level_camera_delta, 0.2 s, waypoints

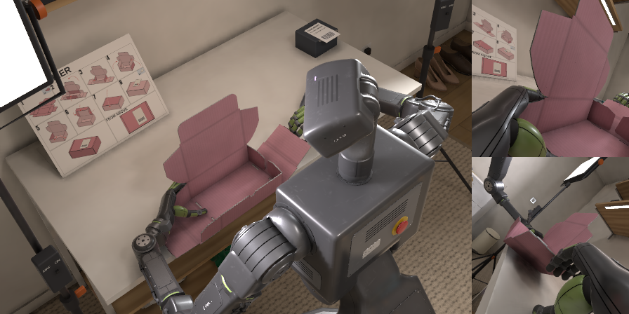R 108 1178 1215, -64 72 -26, -58 -67 -46, 53, tips 15 13 125, 21 81 126, 4 81 125, -12 82 122, -27 84 109. L -216 1184 999, 78 36 51, 35 42 -84, 80, tips 16 1 125, 21 -94 126, 4 -94 126, -12 -95 122, -27 -95 107. Base. Camera 2017, -6 72 70, 100 9 0

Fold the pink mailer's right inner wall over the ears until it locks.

R470493477496500505496t500501500i500499500m500499500r500497500l500497500 L500506500502500503499t477501496i501502500m500500500r500500500l500500500
